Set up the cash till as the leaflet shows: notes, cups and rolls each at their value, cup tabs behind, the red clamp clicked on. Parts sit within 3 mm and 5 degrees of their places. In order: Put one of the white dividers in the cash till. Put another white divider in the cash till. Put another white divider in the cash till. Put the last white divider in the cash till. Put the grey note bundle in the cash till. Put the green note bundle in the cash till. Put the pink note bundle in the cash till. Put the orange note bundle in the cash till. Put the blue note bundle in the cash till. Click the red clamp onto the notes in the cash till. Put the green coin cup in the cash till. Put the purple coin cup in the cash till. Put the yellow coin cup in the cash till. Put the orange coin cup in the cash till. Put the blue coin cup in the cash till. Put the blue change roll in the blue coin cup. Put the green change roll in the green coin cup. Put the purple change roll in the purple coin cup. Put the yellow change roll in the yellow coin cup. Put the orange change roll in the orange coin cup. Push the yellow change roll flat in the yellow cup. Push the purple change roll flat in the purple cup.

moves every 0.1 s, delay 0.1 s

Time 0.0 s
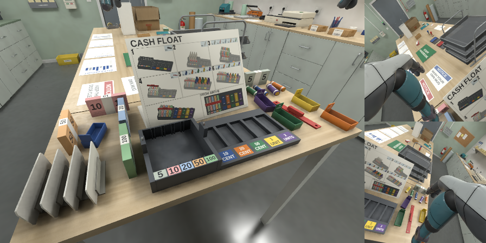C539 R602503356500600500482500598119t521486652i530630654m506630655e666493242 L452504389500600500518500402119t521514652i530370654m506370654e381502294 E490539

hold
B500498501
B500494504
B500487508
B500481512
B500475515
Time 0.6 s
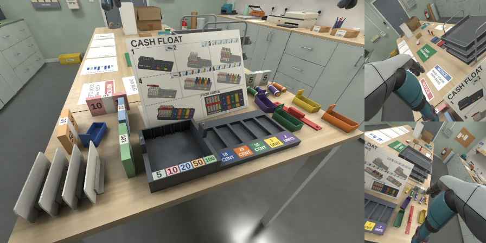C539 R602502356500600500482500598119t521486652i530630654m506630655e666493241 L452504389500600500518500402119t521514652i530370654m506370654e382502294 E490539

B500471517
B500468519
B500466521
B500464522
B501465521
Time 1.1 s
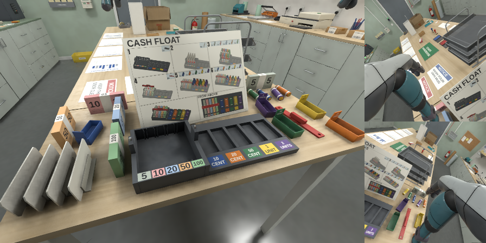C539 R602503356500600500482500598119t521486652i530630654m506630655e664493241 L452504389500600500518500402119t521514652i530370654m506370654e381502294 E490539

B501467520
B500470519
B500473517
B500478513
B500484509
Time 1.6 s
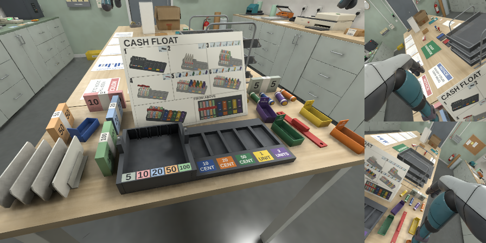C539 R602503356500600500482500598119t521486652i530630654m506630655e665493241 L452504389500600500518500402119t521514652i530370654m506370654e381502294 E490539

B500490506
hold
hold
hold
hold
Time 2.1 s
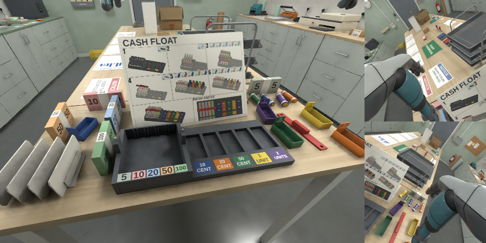C539 R602503356500600500482500598119t521486652i530630654m506630655e666493242 L452504389500600500518500402119t521514652i530370654m506370654e382502294 E490539

hold
hold
E504500
E511500
E516500
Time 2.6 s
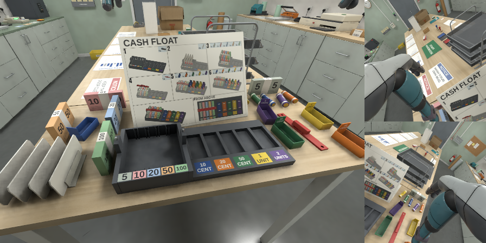C539 R603503355500600500483500599119t521486652i530630654m506630655e666493241 L453504389500600500517500401119t521514652i530370654m506370654e382502294 E490539

hold
hold
hold
hold
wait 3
L498502494500503500500t500498501i500502501m500502500
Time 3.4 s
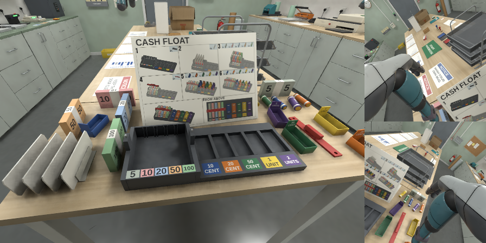C539 R609503349500600500488500599119t521486652i530630654m506630655e666493232 L461504391500600500512500401119t521514652i530370654m506370654e385502300 E493539

L495506486500508500500t500495501i500506501m500506500
L490511475501514500500t500492501i500508501m500509500
L487516466501519500500t500490501i500509500m500510500
L485520460500523499500t500490500i500509500m500511500e461525474
Re500500500 L485525458500524499500t500489500i500510500m500511500e460528470
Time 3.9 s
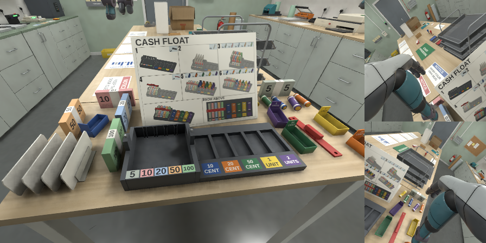C539 R609503349500600500488500599119t521486652i530630654m506630655e666493232 L458508381499600502493501400105t522505653i530380655m506379654e375509295 E493539

L485530458500524499500t499489500i500510500m500511500e461531469
L486533460499523499500t499489500i500511500m500510500
L486536461499522499500t500489500i500511500m500511500
L486535462499522499500t500490500i500511500m500511500
L486536462499522499500t500491500i500510500m500511500
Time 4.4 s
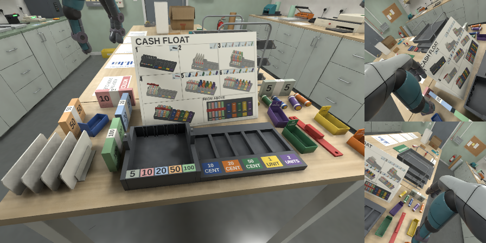C539 R609502349500600500488500599119t521486652i530630654m506630655e666493232 L451523360500600503452503412071t521488653i530397655m506396654e355524278 E493539

L486536462499522499500t500491500i500510500m500511500e475524462
L486536462499522499500t500491500i500511500m500511500
L486536462499522498500t500491500i500511500m500511500
L487537462499522498500t500490500i500511500m500510500
L486537462499522499500t500490500i500511500m500510500
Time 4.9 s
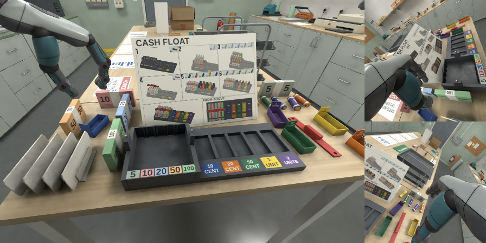C539 R609503349500600500488500599119t521486652i530630654m506630655e666494233 L444543340502600504421504439039t521473653i530414655m506414655e342539258 E493539

L486536463499522499500t500489500i500506500m500505500
L487536463498522499500t500496500i500505500m500505500
L488534466498521499500t500496500e491506470
L489530470499518499500t500497499i500503499m500501499
L492522478499513500500t501491498i500506498m500503499
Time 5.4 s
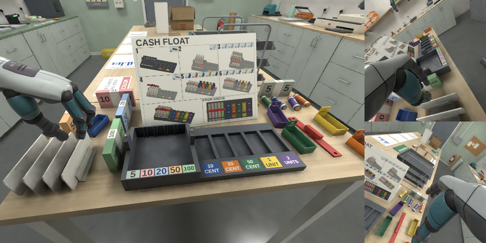C539 R609503349500600500488500599119t521486652i530630654m506630655e666493233 L437562320505600502403505475017t521462654i530425655m506425655e335546239 E493539

L495515486499508500500t500498500i500499500m499500500
L498508494499504500500m500500501
L499503498i500497501
hold
L500500500499500500500
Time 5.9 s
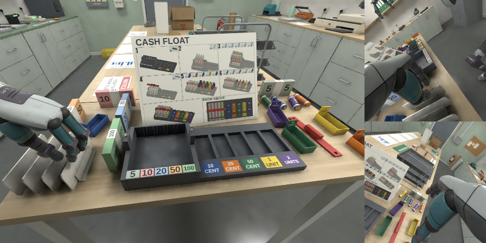C539 R609502349500600500488500599119t521486652i530630654m506630655e666493233 L434569313506600501401506488012t521458653i530426655m506426655e334546232 E493539

L500501500
L500506501
L499511501
L499514500500501500500
L499513500
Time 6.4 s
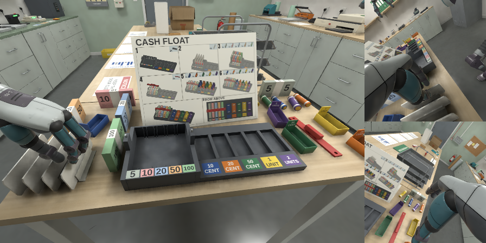C539 R609502349500600500488500599119t521486652i530630654m506630655e666493233 L434571313506600501401506488013t521459653i530426655m506425655e334547232 E493539

L500508500
hold
hold
hold
Lt500496500i500504500m500504500
Lt500494500i500506500m500506500
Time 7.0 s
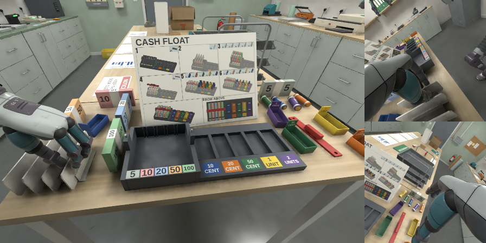C539 R609502349500600500488500599119t521486652i530630654m506630655e666493233 L434575313506600500401506489013t521459653i530426655m506426655e334548231 E493539

Lt500494500i500506500m500506500
Lt500495500i500506500m500506500
Lt500495500i500505500m500505500
Lt500496499i500503499m500501499
Lt501491496i500505497m500502497
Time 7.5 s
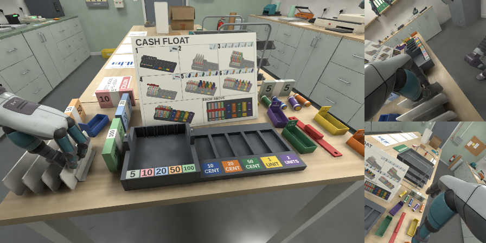C539 R609502349500600500488500599119t521486652i530630654m506630655e666493233 L434575313506600501401506489000t521453654i530433656m506433656e334548231 E493539

Lt501485494i500508496m500504497
L500497500i499509496
L500492500
L501484500m501505498
L503476500
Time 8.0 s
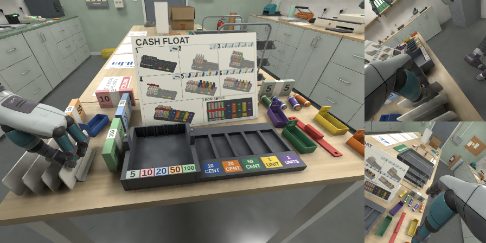C539 R609502349500600500488500599119t521486652i530630654m506630655e666493232 L434574313506600501401506489000t521451653i529433654m505433654e334548232 E493539

L510469502
L520465504e506493527
L532463506
L544462507
L552468508
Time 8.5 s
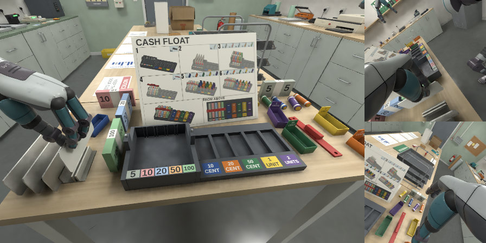C539 R609502349500600500488500599119t521486652i530630654m506630655e666493233 L442557315506600501401506489000t521451653i529433654m506433655e337545244 E493539

L556476509e526491557
L557491509e528492552
L557507509e528498546
L554520508
L549528508
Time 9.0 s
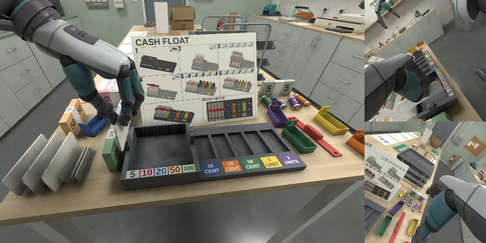C539 R609503349500600500488500599119t521486652i530630654m506630655e666493233 L472548319505600500401505489000t521451653i529433654m506433655e351542274 E493539

L540527506
L527520504
L514512502
L505506500
L500502500
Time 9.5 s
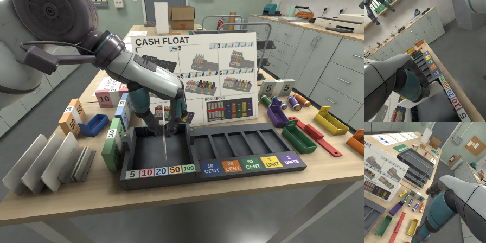C539 R609503349500600500488500599119t521486652i530630654m506630655e666493232 L491559322505600500401505489000t521451653i529433654m506433655e362546287 E493539

hold
hold
hold
L500504500501499500500
L500510500502499500500e497501496
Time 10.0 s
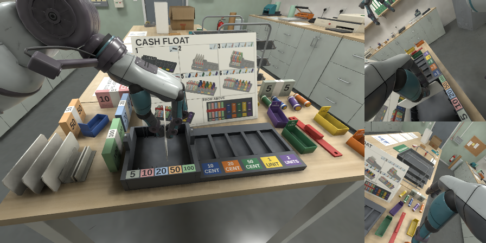C539 R609503349500600500488500599119t521486652i530630654m506630655e666493232 L491560322506600501401506488000t521451653i529433654m506433655e362547287 E493539

L500518500e495505494
L500523500502500500500
L500525500
L500524500
L500517501
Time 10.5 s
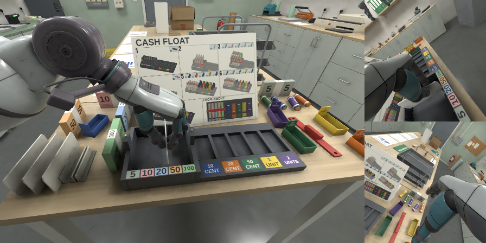C539 R609503349500600500488500599119t521486652i530630654m506630655e666493233 L491571322506600504401506488000t521451653i529433654m506433655e360551285 E493539

L500510501
hold
L500501500
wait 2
L500501500t501493498i500504499m500503499
L500502500t499500500i500501500m500501500
L501501500t500501500i500499500m500499500
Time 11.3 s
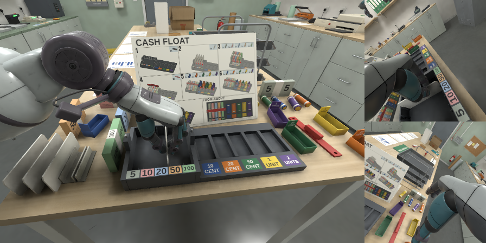C539 R609503349500600500488500599119t521486652i530630654m506630655e666493233 L491575323506600504401506488000t521451653i529433655m506433655e360554284 E493539

hold
L501500500t500500499i500499500m500499500
L501499500t500501500i500499500m500498500
L501498500t500505500i500494500m500495500
L500496500t501506500m500495500
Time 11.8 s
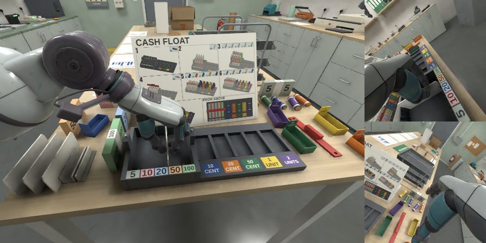C539 R609503349500600500488500599119t521486652i530630654m506630655e666493233 L491575323505600504401506488003t521454653i529431655m506430655e360554284 E493539

L497491499m500496500
L493485499t500501500
L481478497
L468474495499500500500e479485477
L453477493e472486464
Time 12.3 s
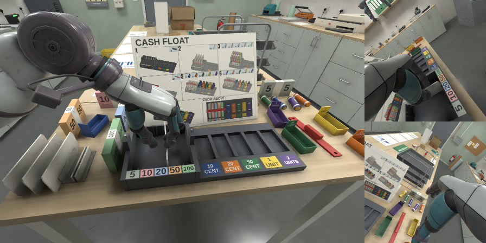C539 R609503349500600500488500599119t521486652i530630654m506630655e666493232 L485567322506600504401506488013t521459653i529426655m506425655e358551282 E493539

L442483491i501500500e468491453
L435490489499500500500e467496444
L433497489e469498440
L433504490498500501500e472497438
L434509490e478496440
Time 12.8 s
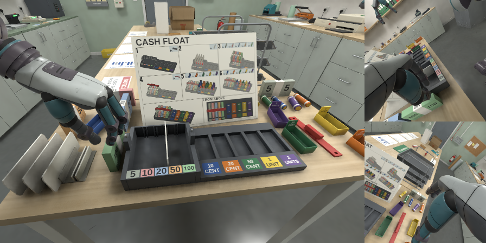C539 R609502349500600500488500599119t521486652i530630654m506630655e666493233 L454560317506600503401507488013t521459653i530426655m506425655e341547255 E493539

L439514491498501501500e482495443
L448518492
L462517494
L477514497
L490508499
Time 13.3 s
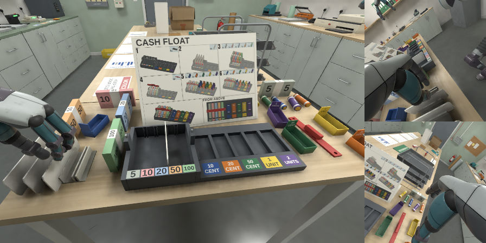C539 R609503349500600500488500599119t521486652i530630654m506630655e666493233 L427568312506600501401507489013t521459653i530426655m506425655e333545228 E493539

L497503500
hold
hold
L499506499
L499512499
L499515500499499500500
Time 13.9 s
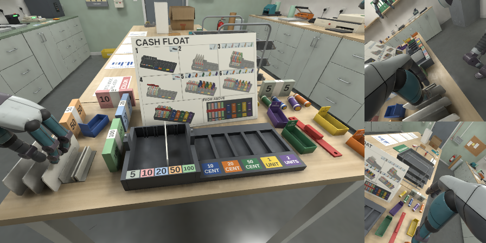C539 R609503349500600500488500599119t521486652i530630654m506630655e666493233 L425570312506600501401506489013t521459653i530426655m506425655e332545225 E493539

L499513500
L500508500
hold
L500500500
hold
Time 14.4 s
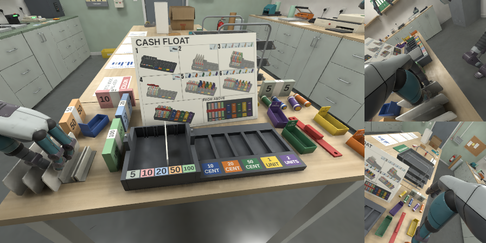C539 R609503349500600500488500599119t521486652i530630654m506630655e666493233 L425575312506600500401505488013t521459653i530426655m506425655e332546224 E493539

hold
hold
L499500500
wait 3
Lt500497500i500504500m500504500
Lt500496500i500505500m500506500
Lt500496500i500506500
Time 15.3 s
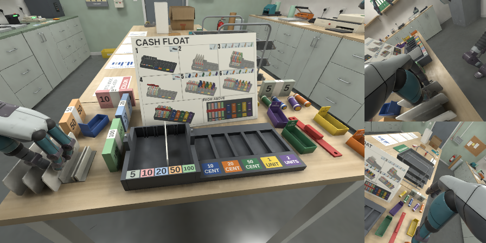C539 R609503349500600500488500599119t521486652i530630654m506630655e666493233 L424575312505600500401505488009t521457653i530428655m506427655e332545223 E493539

Lt500496500i500506499m500506499
Lt500496501i500505500m500505500
Lt500501500i500502500m500501500
Lt501495498i499503499m500501499
Lt501490496i499506497m500502498
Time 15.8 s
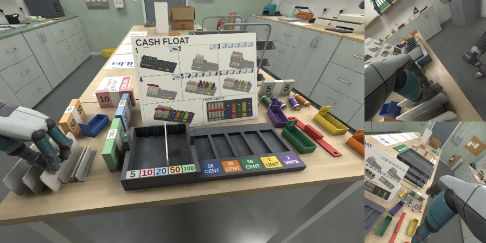C539 R609503349500600500488500599119t521486652i530630654m506630655e666493233 L424575312505600500401505488001t521455654i530433655m506433655e332545223 E493539

Lt502486495i499508496m500504497
hold
L500497500t501487496i500509497m500505498
L500492500
L501484500
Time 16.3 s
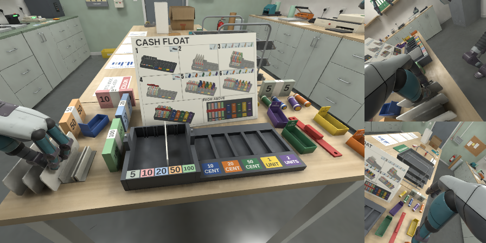C539 R609503349500600500488500599119t521486652i530630654m506630655e666493233 L424575312506600500401506488000t521452653i530434654m506433654e332545223 E493539

L503476501
L510470502
L522467504e505497528
L535466506e509496541
L547466509e514497553
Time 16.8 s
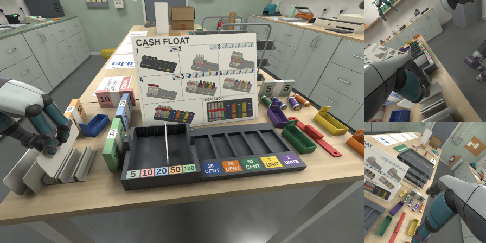C539 R609503349500600500488500599119t521486652i530630654m506630655e666493233 L431560313505600500401505488000t521453653i530434654m506434654e333544231 E493539

L554468510e520496561
L557471510e524494562
L556482509e525495556
L553497509e524496546
L544514507
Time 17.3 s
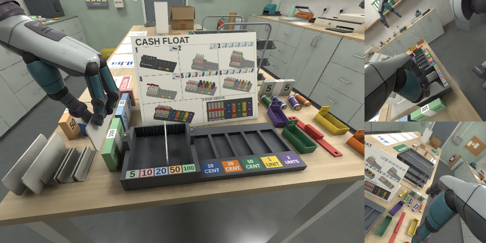C539 R609502349500600500488500599119t521486652i530630654m506630655e666493232 L460546318505600500401505488000t521453653i530434654m506434654e344541262 E493539

L534529506501500499500
L523534504
L514526502
L506516501
L502507500
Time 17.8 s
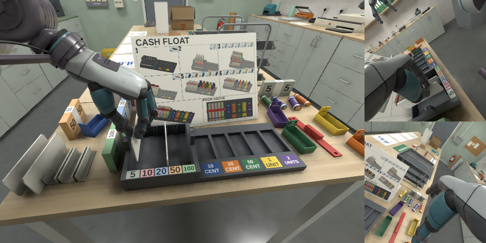C539 R609503349500600500488500599119t521486652i530630654m506630655e666493232 L475559321505600500401505488000t521453653i530434654m506434654e352546274 E493539

hold
hold
hold
L501505499
L501510499501500501500
L501517499e498503497
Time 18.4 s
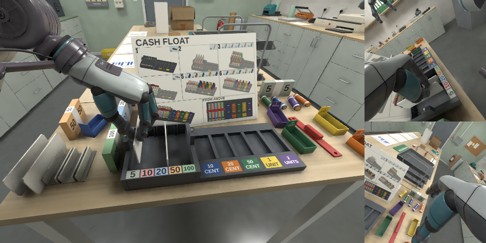C539 R609503349500600500488500599119t521486652i530630654m506630655e666493233 L475561321505600501401505488000t521453653i530434654m506434654e352548274 E493539

L501523500
L500525500
L500523500
L500517500
L500510500
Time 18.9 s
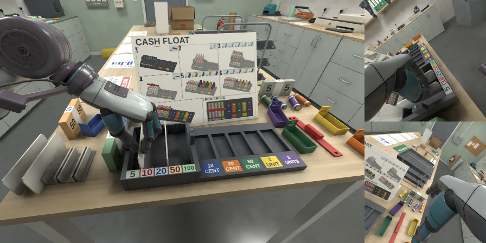C539 R609502349500600500488500599119t521486652i530630654m506630655e666493232 L475572320504600501401505488000t521453653i530434654m506434654e351552272 E493539

L500504500
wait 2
L500501500t500493498i500504498m500502499
L500502500t501500500i500501500m500501500
L500501500t500501500i500499500m500499500
L501500501
Lt500501500i500499500m500498500
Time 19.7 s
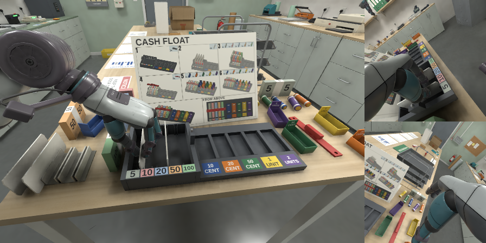C539 R609502349500600500488500599119t521486652i530630654m506630655e666493233 L475574320504600501401505488000t521454653i530433655m506433654e351553271 E493539

L501499500i500499500
L501498500t500505500i500495500m500495500
L500496500t500506500i500493500m500494500
L497492500t500504500
L493486499t500501500
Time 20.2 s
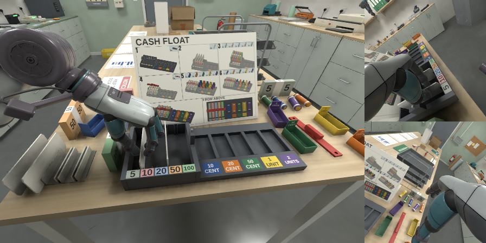C539 R609502349500600500488500599119t521486652i530630654m506630655e666493233 L476573321504600501401505488010t521459653i530429655m506428654e351553272 E493539

L484477497501499501500t500498500e491486489
L473472495502499501500e485484479
L460475492503500500500e478488464
L448483490504501500500e474490450
L441493489504500500500
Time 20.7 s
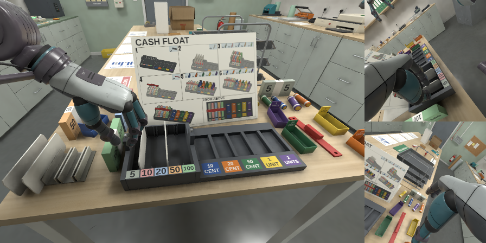C539 R609503349500600500488500599119t521486652i530630654m506630655e666493232 L464562319504600505401505487013t521458653i530426655m505426654e345547262 E493539

L438501489504500500500
L437507489505500501500
L438509489505500501500
L444513490504500501500
L453516492503500501500
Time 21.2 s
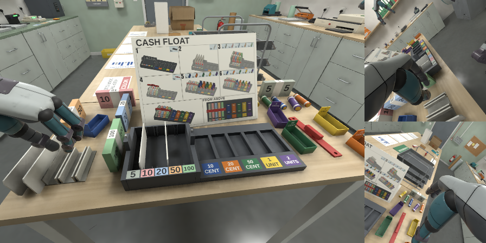C539 R609503349500600500488500599119t521486652i530630654m506630655e666494233 L431563313504599514401506488012t521458653i530426655m505426654e332544226 E493539

L467516494502500501500
L480513497
L491507499
L497503500500500501500
L500500500
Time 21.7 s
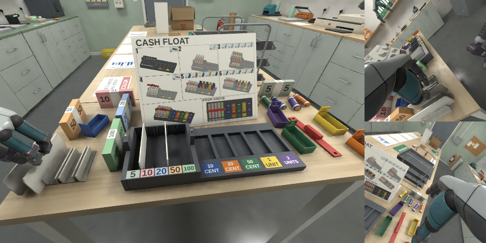C539 R609503349500600500488500599119t521486652i530630654m506630655e666493233 L416569310504598518401506488012t521458653i530426655m505426654e331539208 E493539

hold
hold
hold
L500506500
L499512501
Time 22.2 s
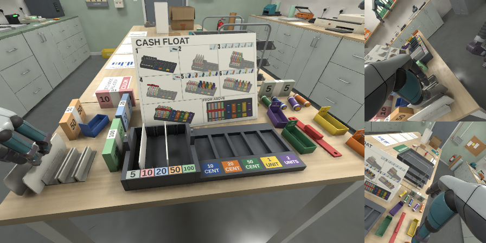C539 R609503349500600500488500599119t521486652i530630654m506630655e666493233 L415570310503598518401505488012t521458653i530426655m505426654e331539208 E493539

L499515501
L499513500
L500508499
hold
hold
